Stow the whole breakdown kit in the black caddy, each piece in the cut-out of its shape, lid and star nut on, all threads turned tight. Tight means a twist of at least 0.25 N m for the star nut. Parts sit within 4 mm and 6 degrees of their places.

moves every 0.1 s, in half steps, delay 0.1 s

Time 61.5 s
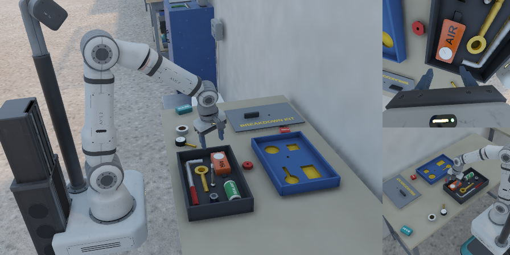C529 R511675540509597522418520447071e436567497

R468508571485440469500
R466510570485438474500
R463510572486436478500
R463512572489434483500
R461512573491432489500
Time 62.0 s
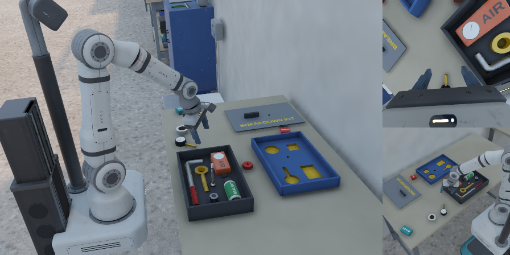C529 R502677558523596519464526410075e431567499

R461512573492432491500
R458512575493432493500
R458512578495432492500
R458514578495432489500
R457514581495432484500
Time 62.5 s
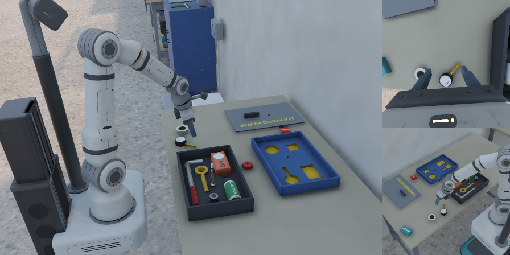C529 R492680577518595524524520405075e433568506

R456514583492434481500
R457520585491438479500
R460528581491444479500
R469534558492456484500
R480534535495470489500
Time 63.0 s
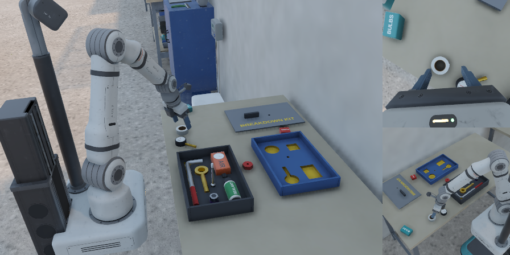C529 R481686598521594527572504431075e435571518

R493522514498486494500
R498510504
R500500500500500500500
hold
hold
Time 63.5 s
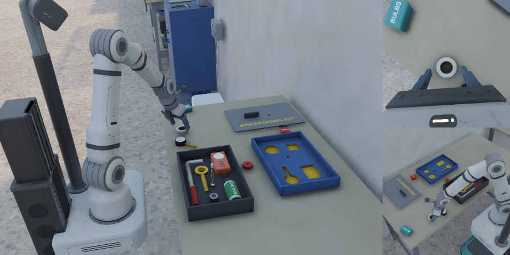C529 R479690601522594527578500438075e436572523

hold
R501504502
R502506503
R502508503
R504508502
R503508501
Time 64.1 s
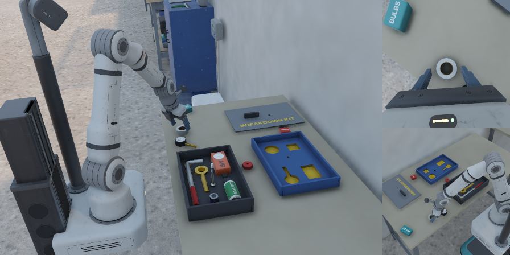C529 R480691601522594527578500438075e437573524

R502508503
R501508502
R502510503
R503510501
R501508502500500500475
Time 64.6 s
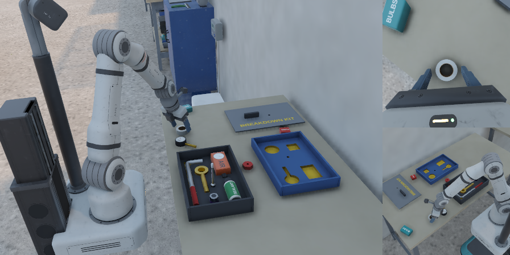C529 R480693602522594527578500438075e438574526

R501506502
R501504502
hold
hold
hold
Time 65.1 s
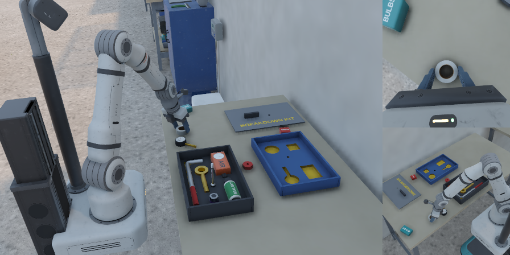C529 R481695602522594527578500438053e439574527

hold
hold
R502480499
R507462496500502500500
R527450483500508500500
R551454469499512503500
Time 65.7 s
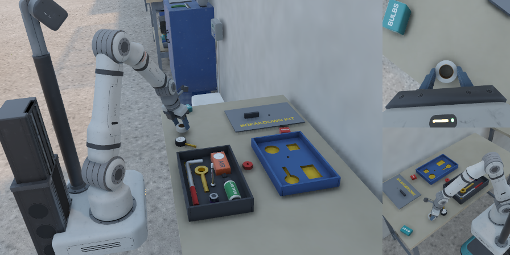C529 R482690602522594527578500437052e438573525

R580462455499516503500
R597476444501520504500
R607486437501522504500
R609490436502524503500
R609490436503526501500
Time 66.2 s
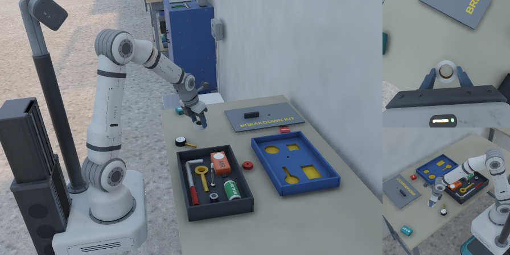C529 R504683589522594524566503425052e442572518

R609488436503528501500
R611490435502528499500
R611490435502530499500
R611490435499530498500
R611490435496530498500
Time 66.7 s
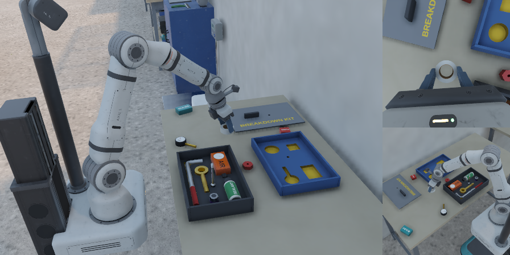C529 R532680573527594520546506411052e452574515

R609490434495528496500
R608490435495526496500
R608496435495524496500
R604504440496522498500
R584520450496518498500
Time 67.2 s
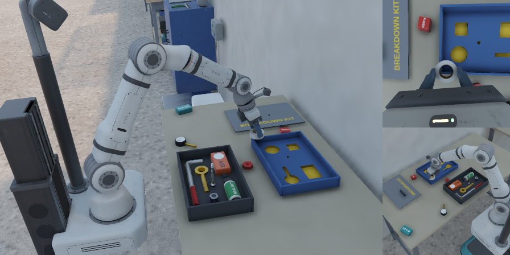C529 R560678556533594510525502403052e465579514

R558534465498512497500
R531542482499508498500
R513538491
R503522498
R498508501501500497500
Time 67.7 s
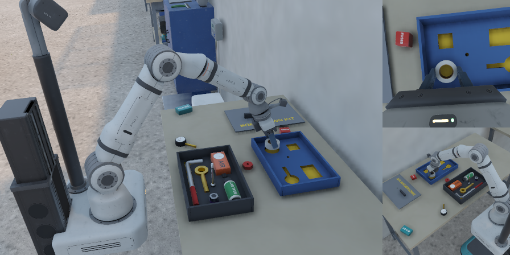C529 R571687550534594506516500401052e476586515

hold
hold
hold
R500504500
R500508500
R500512500
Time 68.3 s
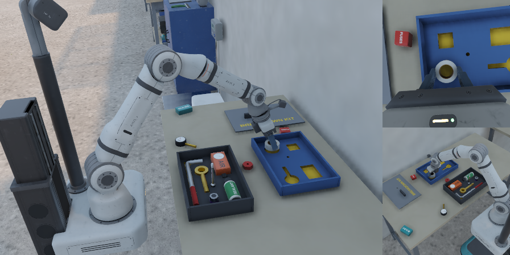C529 R571687550535594506516500401052e477586515

R500512500
R498510501
R500508500
R500508500
R500508500
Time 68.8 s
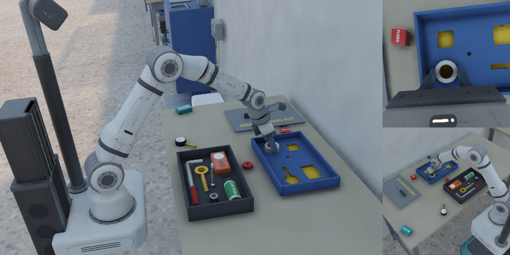C529 R571690550535594506516500401052e478587515

R500508500
R500506500
hold
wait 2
R497500499500500500511
hold
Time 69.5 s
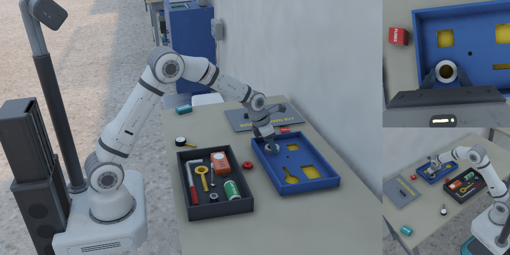C529 R571692550535594506516500401052e478588515

hold
hold
hold
hold
R501478502498494501500
R503456505498486504500
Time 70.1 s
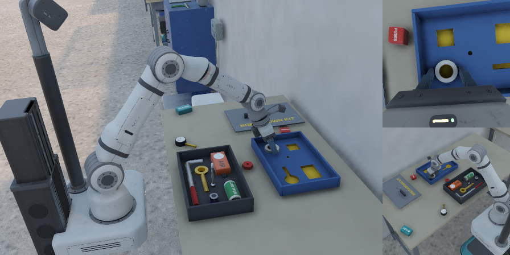C529 R571692550535594506516500401063e478588515

R513442520496468505500
R525448539497450507500
R536464555494436506500
R540480562496430505497
R541494564497426502500
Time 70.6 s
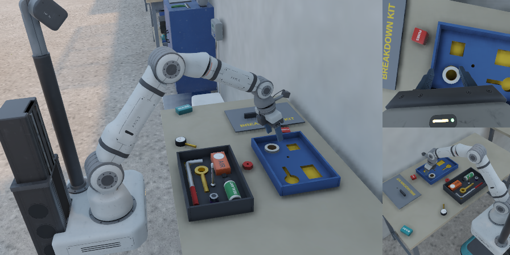C529 R575681557528595513547498412063e480589516

R540500562498424501500
R540504562502424499500
R539510563506426501500
R539520560508428502500
R537530557510434501500
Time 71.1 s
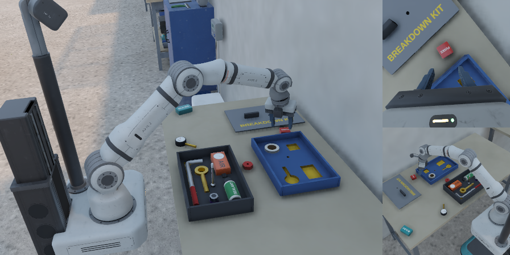C529 R585680573513596526591498459060e494605522

R526536543509446499500
R515536526508462497500
R507522510505480497500
R502510503
hold
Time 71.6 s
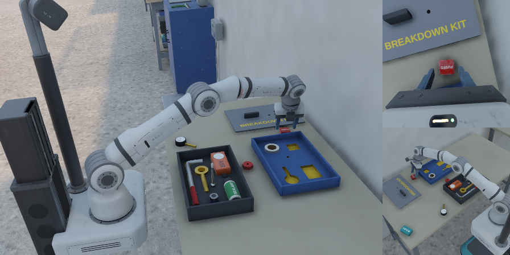C529 R591689582501594534600499499060e505624526

hold
hold
R500502500
R501504502
R499508503
R499508503
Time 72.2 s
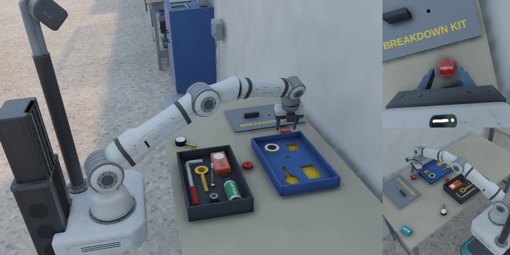C529 R591689583501594535600499499060e505624526

R499508503
R499510503
R498512504
R498510504
R501510504
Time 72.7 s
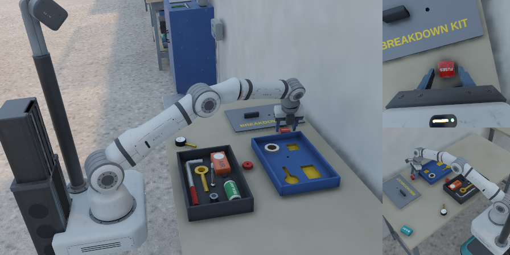C529 R591692583501594535600499499060e505625527

R501510504500500500475
R499508503
hold
R500500500
hold
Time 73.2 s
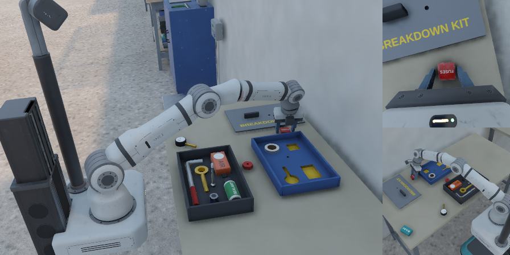C529 R591694584501594535600499499050e506626527

hold
hold
R500500500500500500493
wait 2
R501480497498508501500
R501458494497516502500
R501434487494536502500
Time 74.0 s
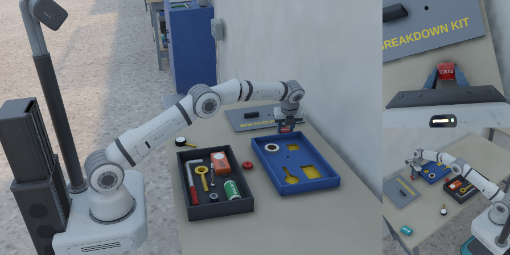C529 R591693584501594534600499498041e505626527

R500432474491554504500
R500438457491566504500
R501454442492570503500
R501472432496572501500
R500484431496574498500
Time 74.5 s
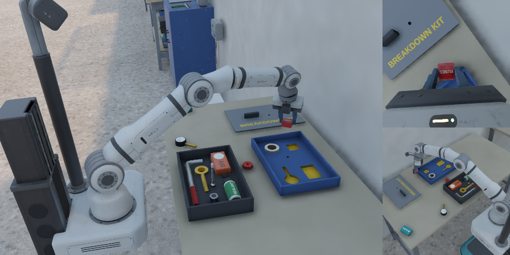C529 R591678576513596525588501453041e499613524

R501496428498574497500
R501506428499572496500
R500522431503570493500
R500536438503566491500
R499544458505552492500
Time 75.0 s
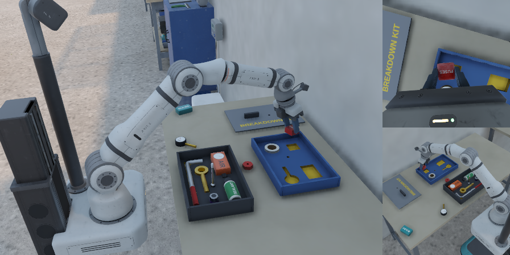C529 R592678558528595512543499410041e492601518

R500540478503536493500
R500526493502520496500
hold
hold
hold
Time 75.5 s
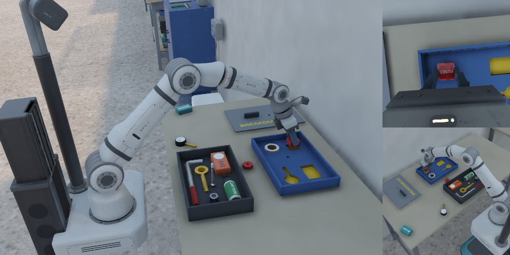C529 R592686552535594506516500401041e490599518

R500500500
R500504500
R500510500
R500512500
R500512500
R500510500
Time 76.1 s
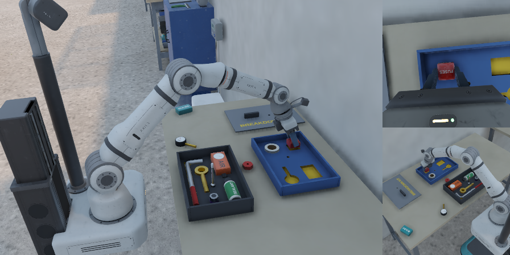C529 R592688552535594506516500401041e491600518

R500508500
R500506500
R500506500
R500508500
R500510500
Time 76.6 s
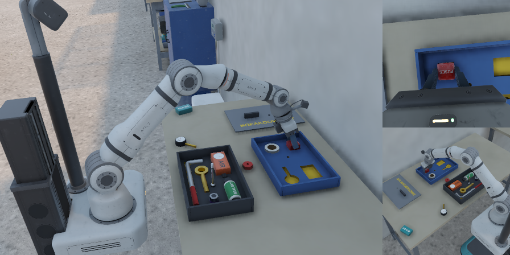C529 R592690552535594506516500401041e492600518

hold
hold
hold
R497500499500500500510
R497500499500500500507
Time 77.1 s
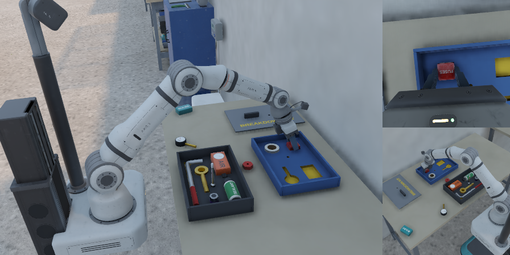C529 R592692552535594506516500401041e492601518

hold
hold
R500500500
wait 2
R500478500501502502500
R496456498502508503500
R483444485510526508500
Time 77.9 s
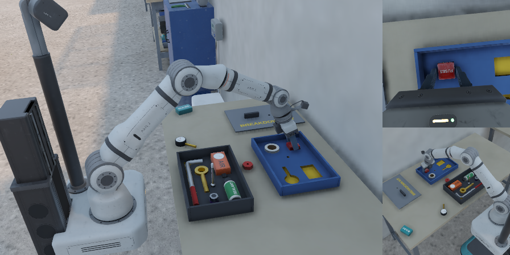C529 R592689552534594506515501401048e492601518

R467452471518544512500
R457468459524558515500
R452482455525564517478
R449492454524568518500
R450498456522568519500
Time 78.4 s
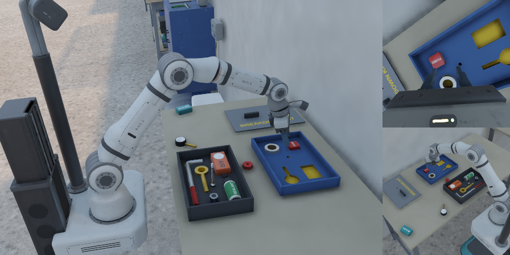C529 R583681544526596509471517406048e485593512

R450500456520568520500
R450502456518568524500
R450500456516568528500
R450502456512566530500
R446502454511564531500
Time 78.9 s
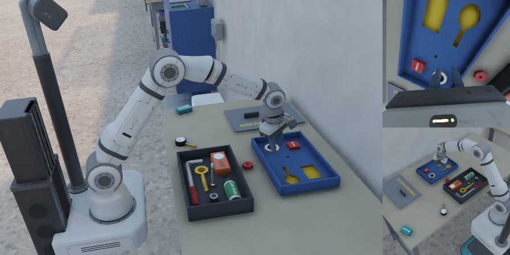C529 R570681532513598514419518444026e480587505

R446506454510560530500
R457512463506548524500
R472520475504534517500
R485516488501518509500
hold
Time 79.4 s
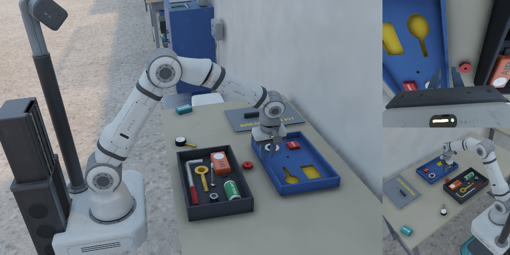C529 R560684523499598518401502483026e479585500

hold
hold
hold
R501502502
R501506502
R501508502
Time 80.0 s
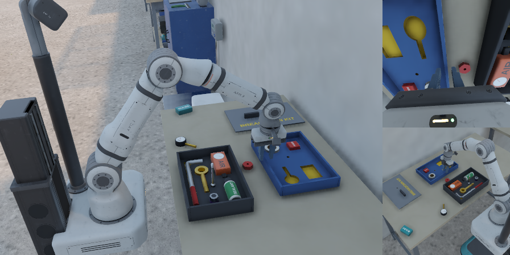C529 R560685523498598517401501484026e479585500

R501508502
R499508503
R499510503
R498512501
R500512500
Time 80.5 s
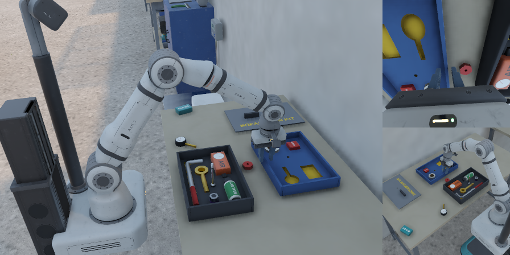C529 R560687524498598517401501484026e480586500

R501512502
R499510503
R499512503
R498510501
R498512501
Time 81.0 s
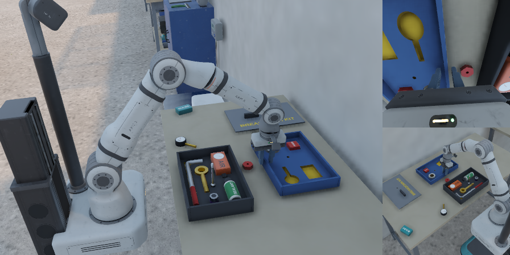C529 R560690524498598517401501484026e481587501

R499510503500500500474
R499508503
hold
hold
hold
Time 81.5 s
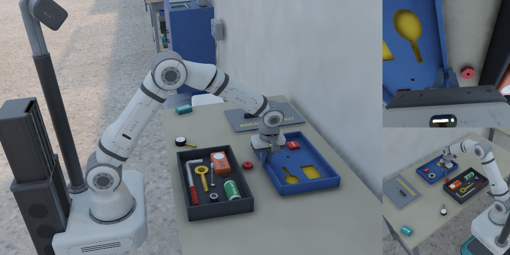C529 R560692525498598517401501484008e482587501

hold
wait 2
R500480500500498500500
R499460498500494500500
R499446498501478497500
R496444498501458497500
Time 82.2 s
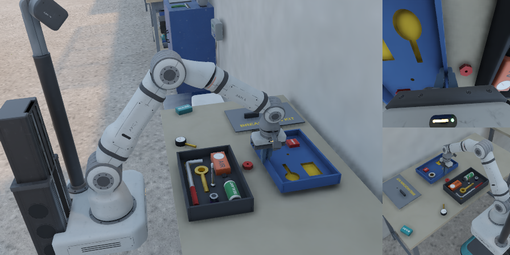C529 R559687524496598517402500480008e481587501

R492446495502440499500
R488448493502432499500
R485452491501430497500
R483454489501430497500
R482458490502428499500
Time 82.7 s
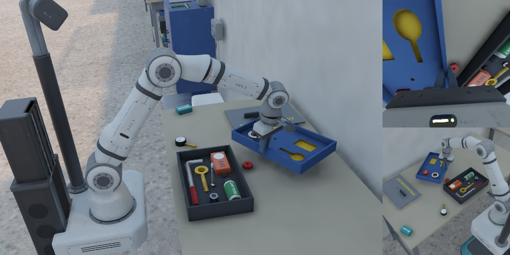C529 R556675523488599512427500431008e478585501

R481462489502428499500
R480464487502430499500
R480464487502430499500
R479466485503428501500
R479470485503428501500
